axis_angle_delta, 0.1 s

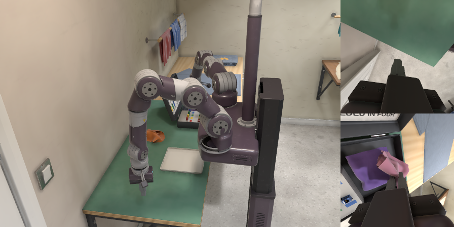R 291 -780 124, 1 -53 -85, 3 -85 53, 10. L 348 300 158, 3 -9 -100, -95 -31 0, 0. Base. Camera -45 1204 1040, 24 -85 -47, -97 -24 -6

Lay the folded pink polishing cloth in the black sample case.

right position: 0.0 1.9 -1.5; rotation: 0.98 0.19 0.02 1.1; gripper: 0.5
left position: 0.0 0.0 0.0; rotation: -1.00 -0.06 -0.03 0.1; gripper: 0.0
